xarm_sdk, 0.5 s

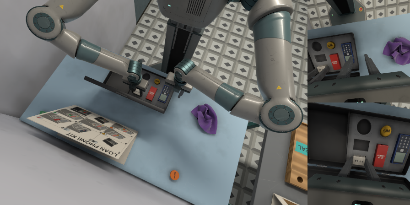R 423 -109 39, 0 0 -100, 2 100 0, 45. L 366 100 102, 0 0 -100, 1 100 0, 46. Base. Camera 715 96 903, -30 -10 -95, -39 92 3
right.set_servo_cartesian([422.5, -109.3, 39.4, 180.0, 0.0, 179.1])
right.set_gripper_position(297)
left.set_servo_cartesian([366.1, 100.2, 102.5, 179.9, 0.0, 179.4])
left.set_gripper_position(307)
base.move(0.0, 0.0, 0.0)

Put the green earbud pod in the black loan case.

right.set_servo_cartesian([422.2, -108.9, 42.8, 180.0, -0.1, 179.6])
right.set_gripper_position(370)
left.set_servo_cartesian([367.1, 99.6, 102.0, 179.8, 0.0, 179.4])
